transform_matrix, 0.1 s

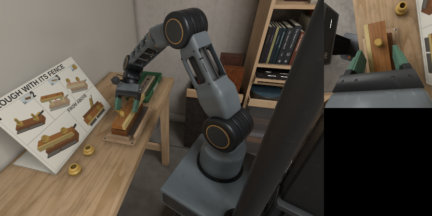R 471 21 114, -23 62 -75, 94 35 0, 68. Base. Camera -30 461 580, 47 -66 -59, -82 -57 -2
matrix: -0.259 0.937 -0.233 0.471 0.704 0.348 0.619 0.021 0.661 -0.004 -0.750 0.114; gripper: 0.068
base: 0.000 0.000 0.000

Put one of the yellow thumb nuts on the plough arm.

matrix: -0.358 0.906 -0.228 0.471 0.692 0.421 0.586 0.023 0.627 0.052 -0.777 0.157
